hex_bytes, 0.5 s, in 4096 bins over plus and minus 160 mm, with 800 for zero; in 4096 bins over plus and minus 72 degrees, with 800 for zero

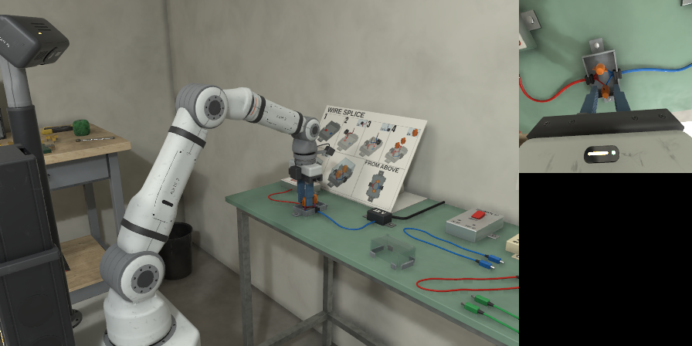R 125 494 1257, 1 100 1, 51 0 -86, 28. Base. Camera 534, -1 31 95, 100 3 0

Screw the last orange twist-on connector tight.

8008008007FE8008A3ED4800800800
